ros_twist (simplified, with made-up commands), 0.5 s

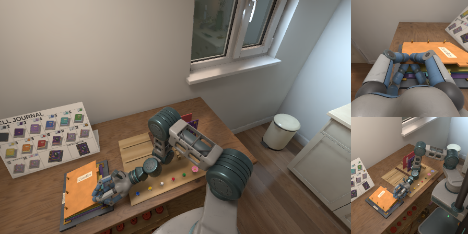R 379 360 77, -5 96 -27, 73 -15 -67, 10, tips 0 -14 156, 14 0 157, 0 15 158, -15 0 157. Base. Camera 18 136 794, 69 -24 -69, -33 -94 0

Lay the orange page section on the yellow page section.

twist: {linear: {x: 0.001, y: -0.004, z: -0.001}, angular: {x: 0.00, y: 0.00, z: 0.00}}
gripper: {position: 0.029}
thumb: {thumb_x: 0.000, thumb_y: -0.018, thumb_z: 0.002}
index: {index_x: 0.019, index_y: 0.000, index_z: 0.001}
middle: {middle_x: 0.000, middle_y: 0.018, middle_z: 0.001}
ring: {ring_x: -0.019, ring_y: 0.000, ring_z: 0.003}
cmd_vel: {linear: {x: 0.000, y: 0.000}, angular: {z: 0.000}}
